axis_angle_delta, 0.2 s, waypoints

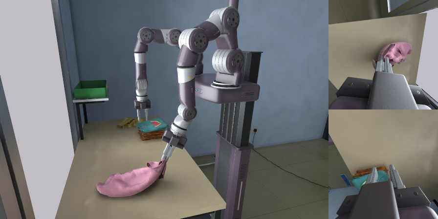R 370 -226 201, -1 0 -100, 100 0 -1, 36. L 353 235 184, 43 1 -90, 85 -34 40, 3. Base. Camera 556 961 639, -25 -92 -30, -96 27 0

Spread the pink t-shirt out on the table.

right position: 0.0 0.0 0.0
left position: -0.3 1.2 -0.9; rotation: -0.43 0.00 0.90 18.0; gripper: 0.0
base: 0.0 0.1 0.0
